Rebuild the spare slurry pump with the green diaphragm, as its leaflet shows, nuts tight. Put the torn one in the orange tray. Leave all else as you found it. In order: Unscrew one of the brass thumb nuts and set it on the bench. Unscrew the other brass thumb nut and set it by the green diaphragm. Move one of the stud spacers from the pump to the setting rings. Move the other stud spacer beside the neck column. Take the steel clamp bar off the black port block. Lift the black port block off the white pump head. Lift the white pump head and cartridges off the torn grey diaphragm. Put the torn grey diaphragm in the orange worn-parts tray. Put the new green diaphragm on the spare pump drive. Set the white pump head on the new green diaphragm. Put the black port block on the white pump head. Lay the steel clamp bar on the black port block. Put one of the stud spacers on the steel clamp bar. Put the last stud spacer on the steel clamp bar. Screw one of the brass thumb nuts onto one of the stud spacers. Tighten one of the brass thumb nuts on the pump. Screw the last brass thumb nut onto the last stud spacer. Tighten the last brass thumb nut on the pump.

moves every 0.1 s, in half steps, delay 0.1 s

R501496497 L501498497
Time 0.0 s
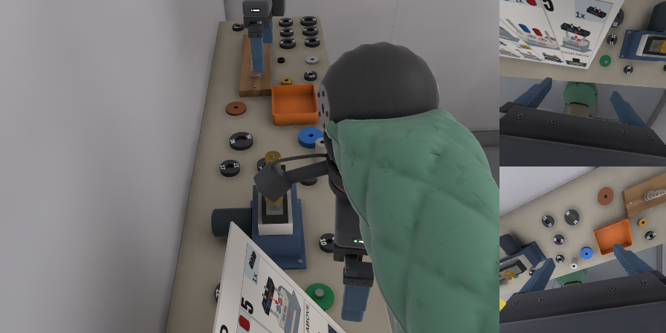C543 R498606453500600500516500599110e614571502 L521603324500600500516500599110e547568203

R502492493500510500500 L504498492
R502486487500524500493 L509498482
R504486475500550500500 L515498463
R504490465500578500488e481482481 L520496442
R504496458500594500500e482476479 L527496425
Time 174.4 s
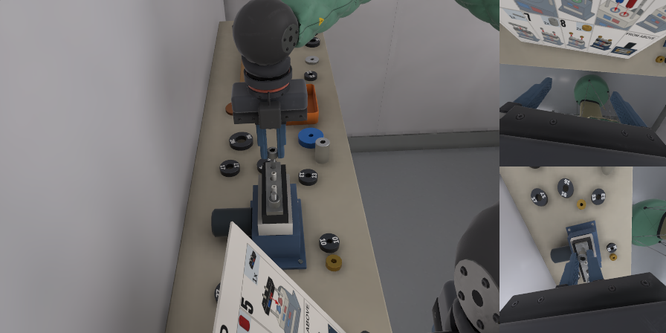C543 R500620392500600500600500499017e588570483 L534603284500600500516500599110e572579169

R503522501
R503518501
R503514501e492506494
R503508501
hold
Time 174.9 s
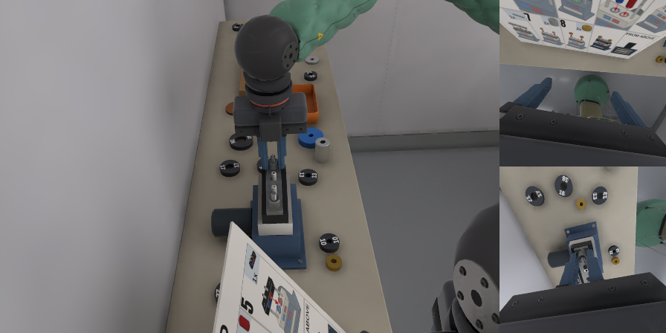C543 R500625392500600500600500499017e587572484 L534603285500600500516500599110e572579169

hold
R503498501500500500515
hold
hold
hold
hold
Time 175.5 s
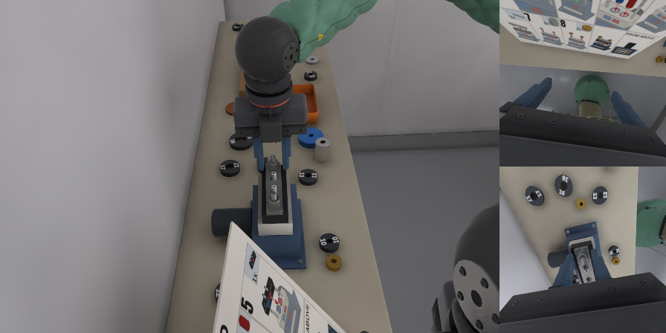C543 R500626392500600500600500499032e587572484 L534603285500600500516500599110e572580169

hold
R503484501
R503468501500498500500
R508444497500496500500
R513426489500494500503
R525426474500486500500e495472480
R537444460500478500505e493476479
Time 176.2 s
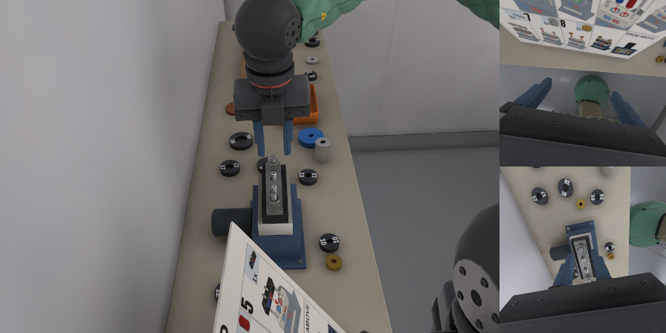C543 R502615391500600500600500501032e588568483 L534603285500600500516500599110e572580169

R547482447500472500500e485492482
R554518436500468500500
R558546435500466500500
R553562441500468500504
R546576450498472501500e470534487
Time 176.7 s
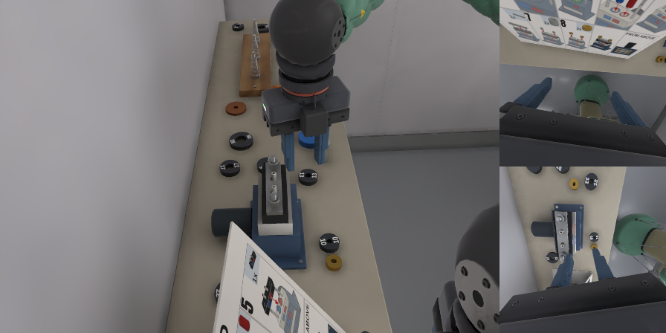C543 R514613375500600501596500528037e585566479 L534603284500600500516500599110e572579169

R542586456497476499500e468540486
R532590465499482498500e469542490
R525594474500486500500e469546490
R517592483498490501500e474546492
R512584492e476548493
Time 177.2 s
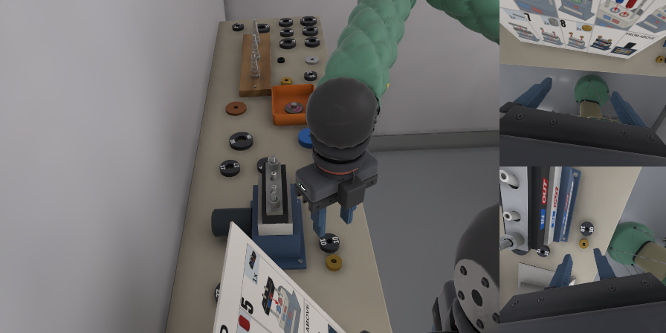C543 R523637364500600501588500547041e579574477 L534603285500600500516500599110e572579169

R508558497500498500500e482538496
R504534501e486528496
R503514501e492512496
Re495508498
hold
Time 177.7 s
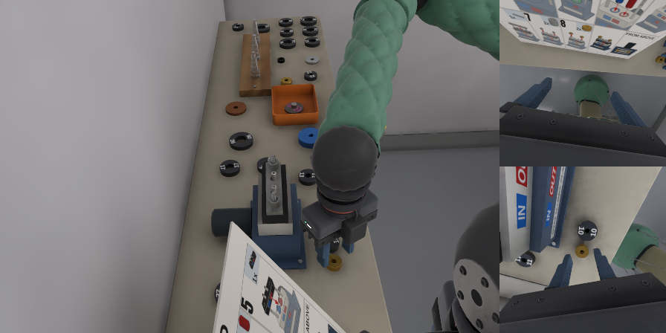C543 R524652363500600500587500549041e576581477 L534603285500600500516500599110e572579169

hold
hold
R501512502
R500524500
R500526500
R503520501
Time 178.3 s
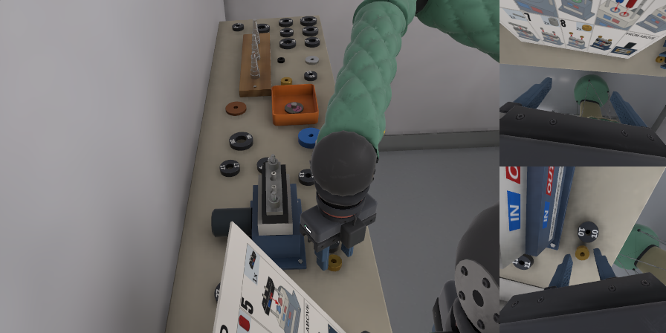C543 R524654363500600500587499549041e575583477 L534603284500600500516500599110e572579169

R503510501
hold
hold
R503498501498500501460
hold
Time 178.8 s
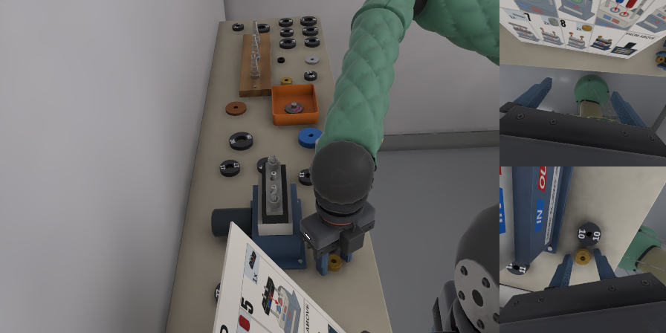C543 R524658363500600500587500549041e575585477 L534603284500600500516500599110e572579169

hold
R503496501
hold
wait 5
R500498500
hold
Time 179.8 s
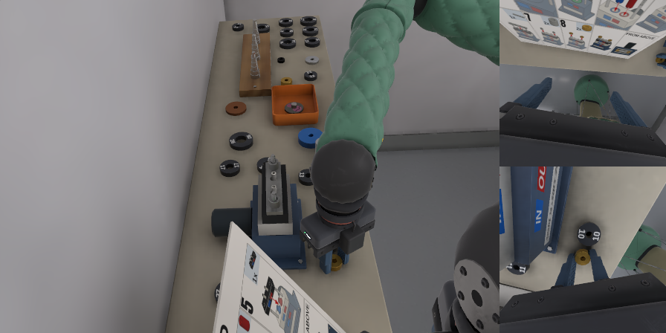C543 R524658363500600500587500549027e575585477 L534603285500600500516500599110e572579169

hold
R503496501
hold
R503494501
R503484501
R501470502
R497444503500490500500e502478493
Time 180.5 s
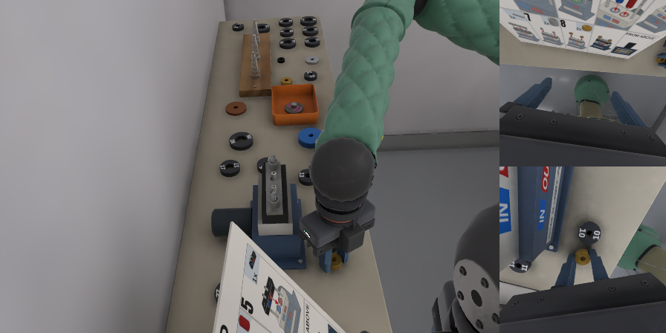C543 R524656362500600500587500549027e575585477 L534603285500600500516500599110e572579169

R491420505500478500500e503470490
R483404506500460500500e504472492
R472400510500440500500e499482490
R462402513500422500500e493488487
R457406515500410500500e488496485
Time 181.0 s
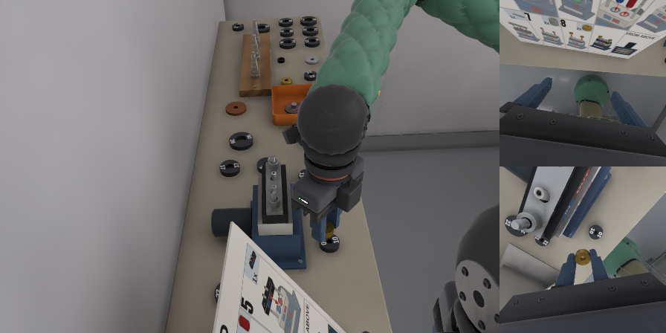C543 R519634364500600500563500578027e577577476 L534603284500600500516500599110e572579169

R457416515501404502500e486500484
R455424516501402502500e483502481
R455436516500404500500e480506479
R457448515500406500500e477514478
R462476513501418502500e476522481
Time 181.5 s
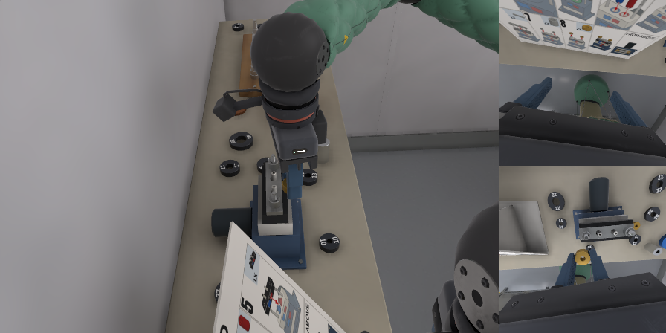C543 R507615368501600500487500599027e575575473 L534603284500600500516500599110e572579169

R468508511501432502500e479530488
R484526508500458500500
R495526504
R503516501
R504504501501500502500
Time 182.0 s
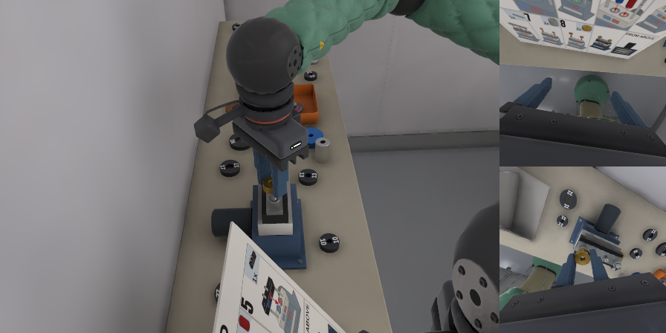C543 R500617370501600500440500580027e572581472 L534603285500600500516500599110e572579169

hold
hold
hold
R503504503
R504510505
R504512505
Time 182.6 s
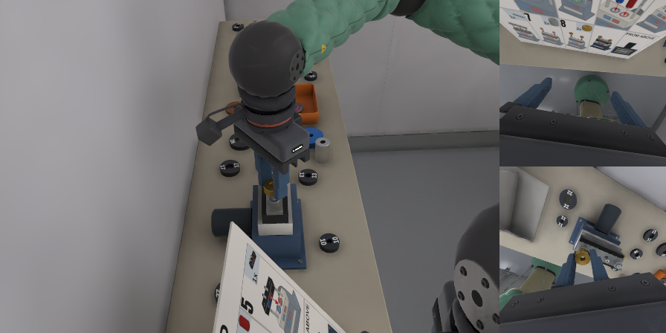C543 R500617370500600500440500580027e572581472 L534603284500600500516500599110e572579169

R503510503
R503510501
R503508501
hold
hold
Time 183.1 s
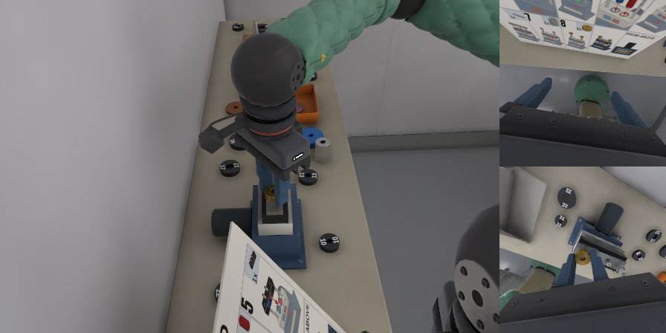C543 R500621370500600500440500580027e572583473 L534603284500600500516500599110e572579169

R501498504500544500500
R501498504500590500500e500486494
R501498504500606500500
R501498504500604500500e502480493
R501498504500606500500
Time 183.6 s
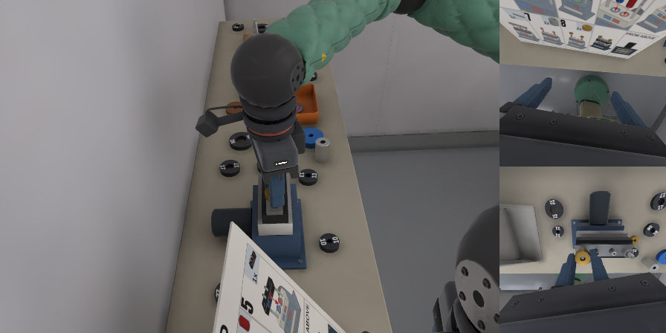C543 R500621370500600500489500599027e573580472 L534603284500600500516500599110e572579169

R501498504500608500500
R501498504500610500500e501478491
R501498504500608500500
R501498504500608500500e502474489
R501498504502608499500
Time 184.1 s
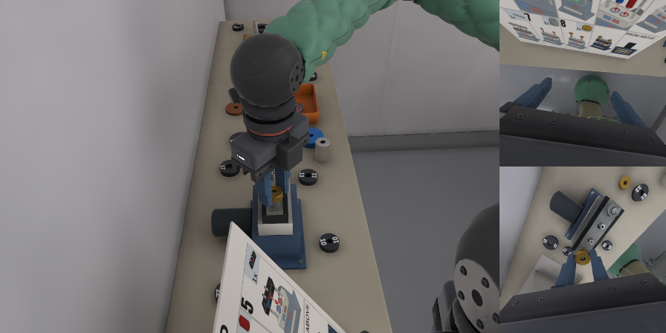C543 R500621370500600500577500564027e575573472 L534603284500600500516500599110e572579169

R501498504502608499500
R501498504502610499500e502474487
R501498504502606499500
R503498503502608499500
R504498505502608499500e503470484
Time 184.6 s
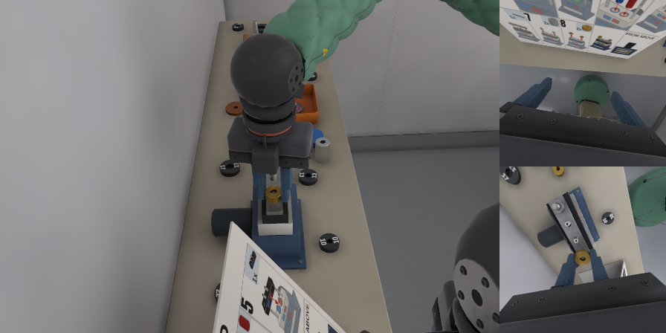C543 R500621370500600499597500478027e578565470 L534603285500600500516500599110e572579169

R503498503500608500500
R503500503502608499500e504468482
R503500503502608499500
R503500503500606500500e503470480
R503500503500606500500
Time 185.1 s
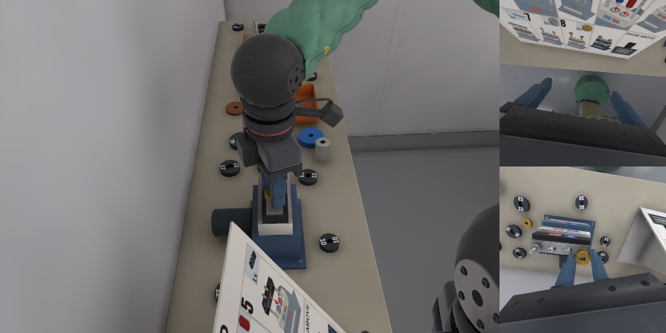C543 R500621370500600500524500403027e581556467 L534603284500600500516500599110e572579169

R503500503499608498500e504466475
R503500503500606500500
R503500503500606500500
R503500503500606500500
R503500503500606500500e504460465
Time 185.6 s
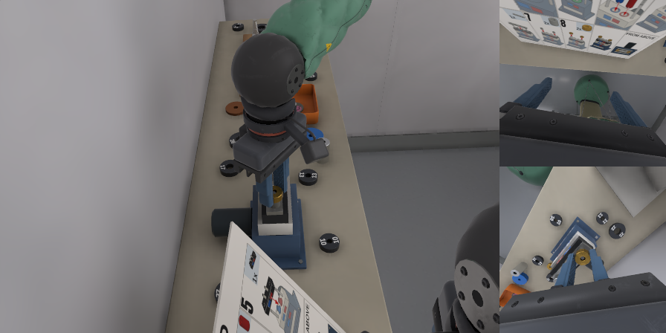C543 R500621370500600500438499421027e585545463 L534603284500600500516500599110e572579169

R503500503500608500500
R503500501500608500500
R503500501499598498510
R503500503500562500507
R503500503502522499500
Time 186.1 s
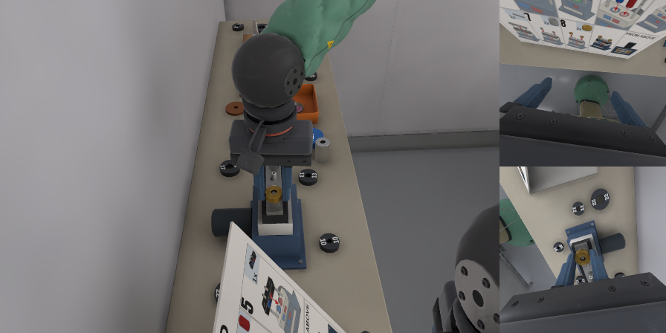C543 R500622370500600500402500518027e589533455 L534603284500600500516500599110e572579169

hold
hold
R503494501
hold
hold
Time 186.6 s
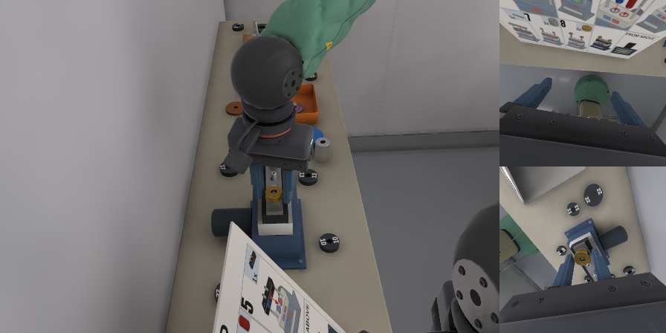C543 R500622370500600500404500527034e590532454 L534603285500600500516500599110e572579169

R503498501
hold
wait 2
R503496501498456501500e484524508
R503496501498410501500
R503498503500394500500
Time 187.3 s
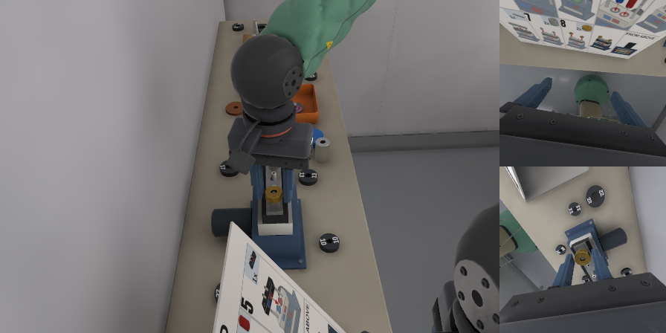C543 R500622370500600500401500514034e589533455 L534603284500600500516500599110e572579169

R503496501500390500500
R502496499500392500500e472550518
R502496499500390500500
R504496501500392500500
R503498503498394501500e476548515
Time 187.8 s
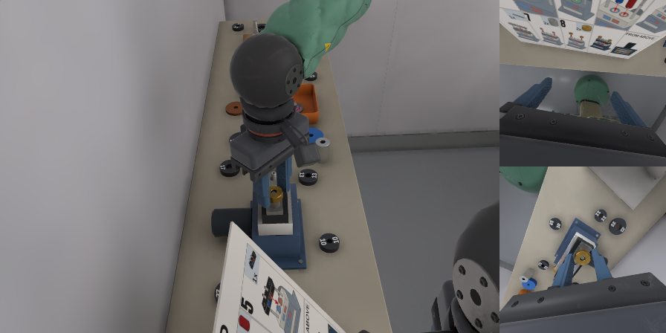C543 R500621370500600500436500423034e584545462 L534603285500600500516500599110e572579169

R503498501498394501500
R503496501500392500500
R503498501500390500500e475546509
R503498501498392501500
R503498501498394501500e478542504
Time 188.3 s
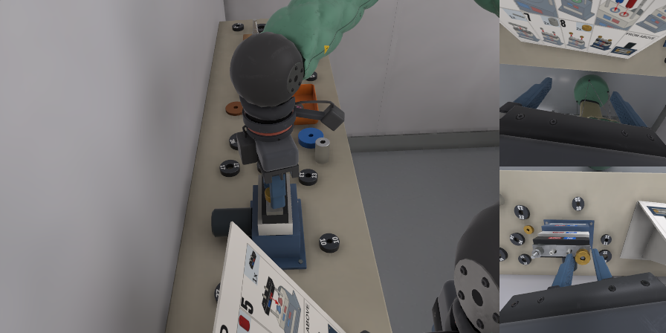C543 R500621370500600500533500405034e580557468 L534603285500600500516500599110e572579169

R503500501500394500500
R503498501500394500500
R503498501500392500500e482538502
R503498503500390500500
R503496501498392501500e483534500
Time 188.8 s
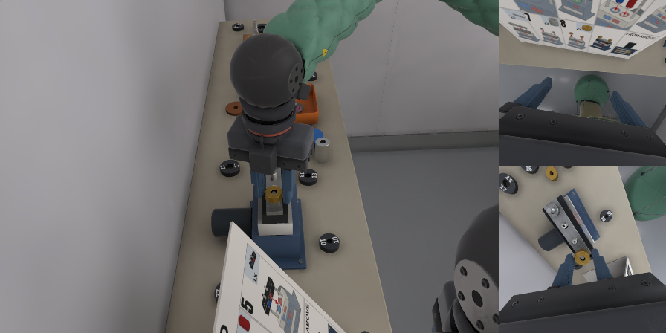C543 R500621370500600500597500478034e577566470 L534603285500600500516500599110e572579169

R503498501498394501500
R503496501500394500500
R503498501500390500500e482534496
R503498501500390500500
R503498501500392500500
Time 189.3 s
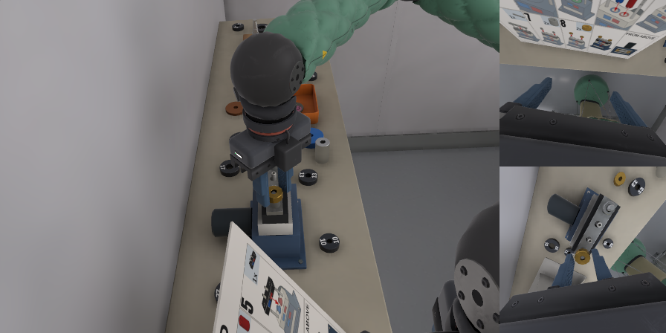C543 R500621370500600500570500572034e575574472 L534603285500600500516500599110e572579169

R503498501500392500500e483532495
R503498501500392500500
R503496503500400500500e488526496
R503498501500436500500
hold
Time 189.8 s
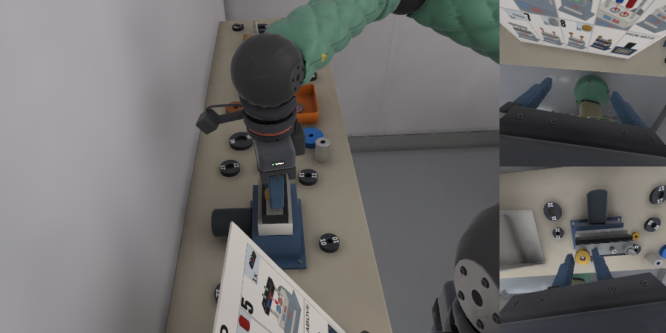C543 R500621370500600500478500597034e573581472 L534603285500600500516500599110e572579169

hold
R503496501500500500466
hold
hold
R503498501
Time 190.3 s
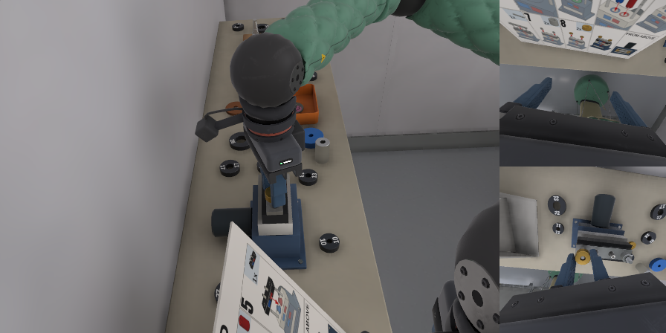C543 R500621370500600500468500595027e572581472 L534603285500600500516500599110e572579169

R503498501498508501500
R503498501500548500500
R503498501500588500500e500486494
R503498501500606500500
R503498501500610500500e502480493
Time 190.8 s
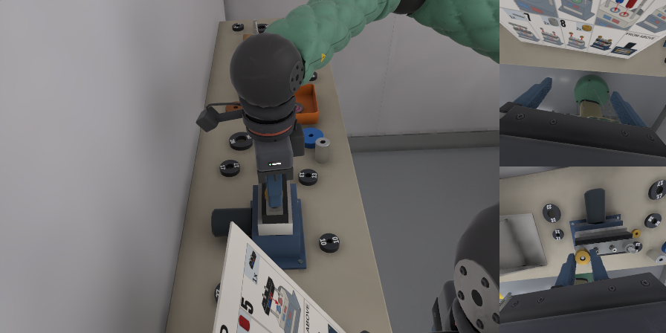C543 R500621370500600500492500600027e573579472 L534603285500600500516500599110e572579169

R503498501500610500500
R503498501500612500500e501478491
R503498501500612500500
R503498501500610500500e502476489
R503498501500610500500
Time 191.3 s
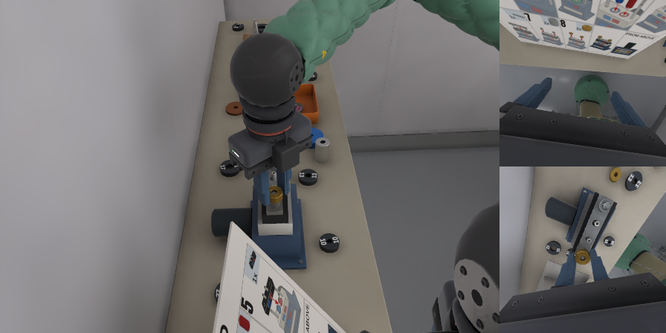C543 R500621370500600500582500557027e575572472 L534603285500600500516500599110e572579169

R503498501502610499500
R503498501500608500500e502474487
R503498501500610500500
R503498501500610500500
R503498501500612500500e503470484
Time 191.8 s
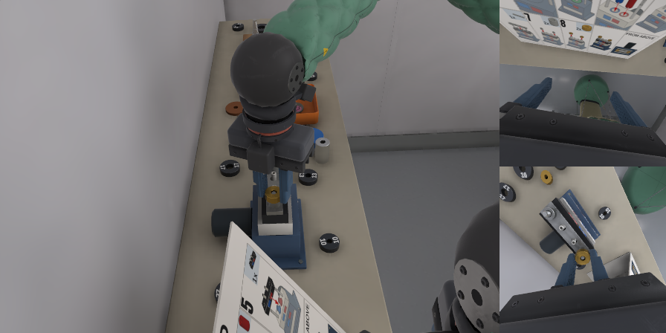C543 R500621370500600500586500449027e578564470 L534603285500600500516500599110e572579169

R503498501500610500500
R503498501500610500500
R503498501500612500500e505468477
R503498501500610500500
R503498501500612500500e506464475
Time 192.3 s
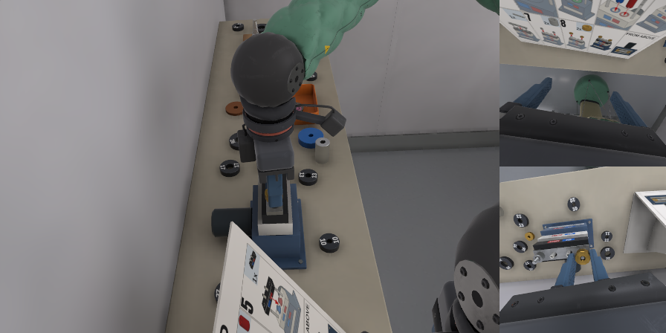C543 R500621370500600500500500400027e582554467 L534603285500600500516500599110e572579169

R503498501500610500500
R503498501500612500500
R503498501500612500500e504462469
R503498501500608500500
R503498501500612500500e508458461
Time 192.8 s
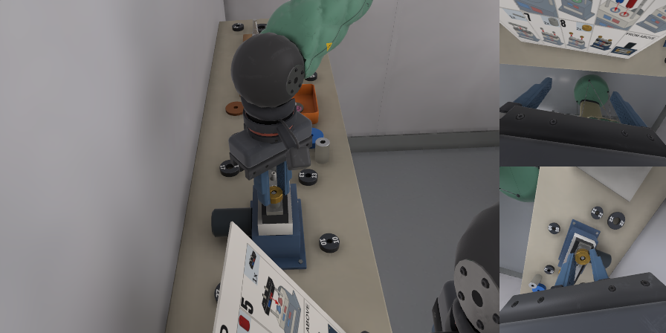C543 R500621370500600500413500451027e586542461 L534603285500600500516500599110e572579169

R503498501500612500500
R503498501500604500510
R503498501500564500507
R503498501500522500500
hold
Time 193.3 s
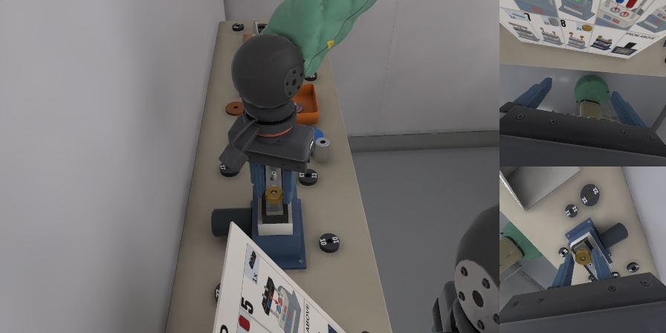C543 R500622370500600500407500538034e590531453 L534603284500600500516500599110e572579169

hold
hold
hold
hold
R503498501500454500500
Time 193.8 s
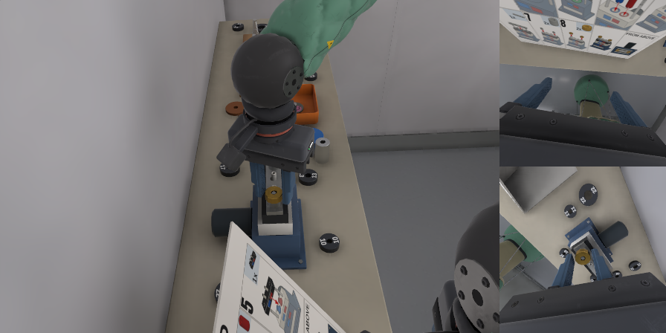C543 R500621370500600500408500540034e590530453 L534603285500600500516500599110e572579169

R503498501500406500500e471548525
R501500504500392500500
R503498501500390500500
R503498501500388500500e473556525
R503496501500388500500
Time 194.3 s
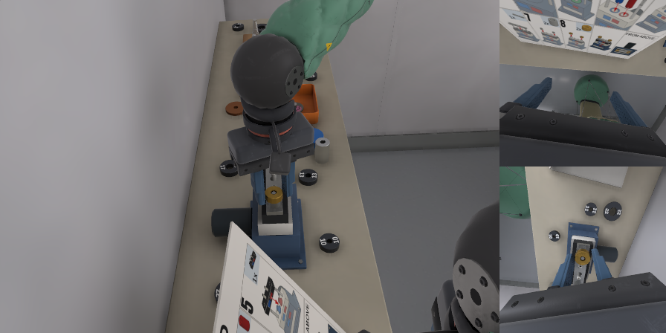C543 R500622370500600500406500466034e586540460 L534603285500600500516500599110e572579169

R503496501500390500500
R503498501498392501500e476548515
R503500501498390501500
R503498503500390500500
R503498503500392500500e477544508
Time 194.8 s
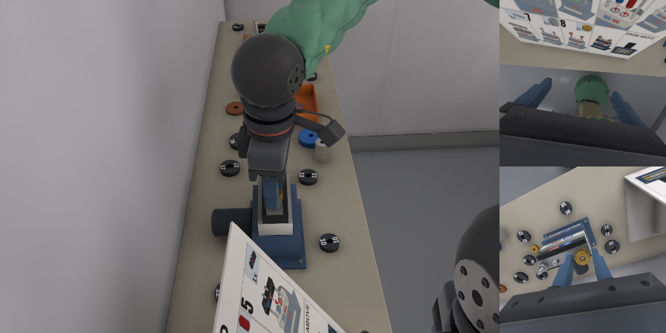C543 R500622370500600500494500400034e582552466 L534603284500600500516500599110e572579169

R503498501500390500500
R503498501500388500500
R503498501500390500500e478542504
R503498501500392500500
R503496501500390500500e482538502
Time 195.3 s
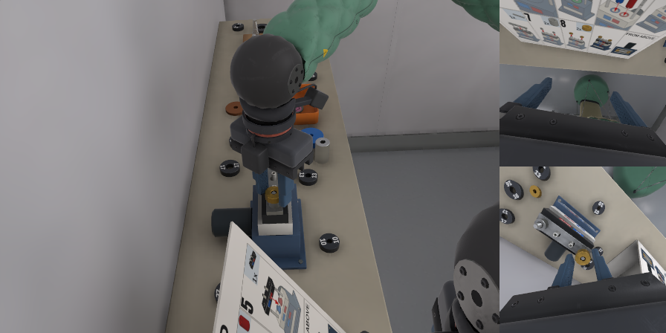C543 R500622370500600500577500436034e578563469 L534603284500600500516500599110e572579169

R503498503500388500500
R503496501498390501500e483536500
R503500501500390500500
R503498501500390500500
R503498501500388500500e482536498
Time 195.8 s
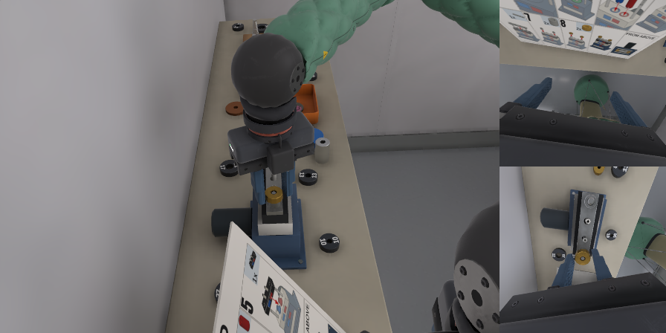C543 R500622370500600500590500544034e576571471 L534603285500600500516500599110e572580169

R503498501500388500500
R504498501500390500500e483530495
R503498501500388500500
R503496501500390500500
R503498501500398500500e485528495
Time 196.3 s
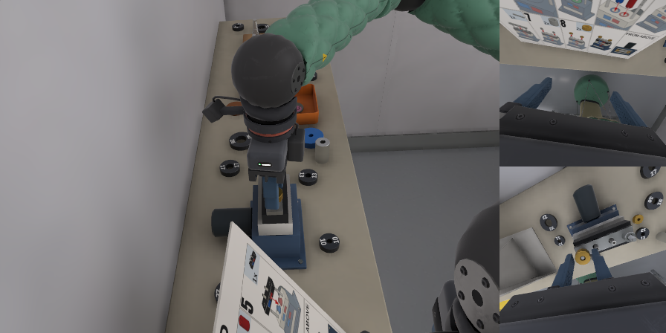C543 R500621370500600500517500598034e573579472 L534603285500600500516500599110e572579169

R503498501500436500500
R503496501500478500500
hold
R503498501500500500466
hold
hold
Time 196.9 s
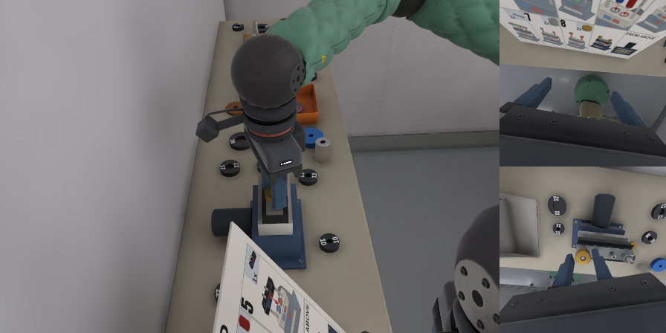C543 R500622370500600500468500595034e572582473 L534603284500600500516500599110e572579169

hold
R503496501
hold
R503496501500508500500
R503496501500546500500
R503496501500588500500e499486492
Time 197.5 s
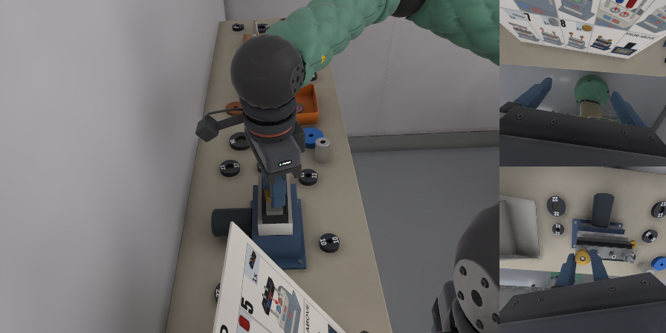C543 R500622370500600500475500597027e572582473 L534603285500600500516500599110e572579169

R503496501500608500500
R503496501500612500500e501478491
R503496501500610500500
R503496501500610500500e500478489
R503496501500612500500
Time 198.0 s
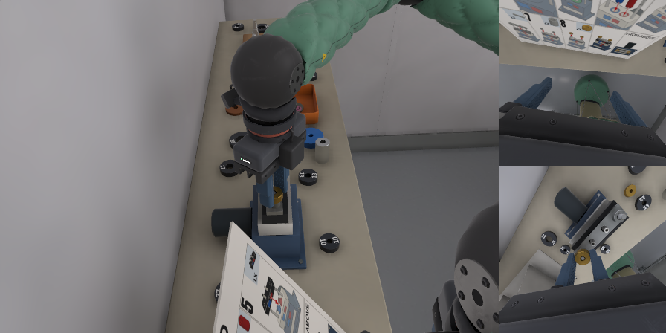C543 R500622370500600500568500573027e574576472 L534603285500600500516500599110e572579169

R503496501500612500500e502474489
R503496501500612500500
R503496501500610500500
R503496501500612500500e502474487
R503496501500612500500
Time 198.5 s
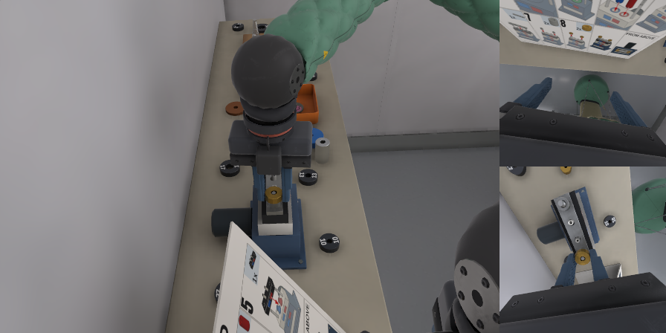C543 R500622370500600500597500478027e577568471 L534603285500600500516500599110e572579169

R503496501499612498500e503472484
R503496501499612498500
R503496501500610500500
R503496501500610500500e502470482
R503496501500612500500
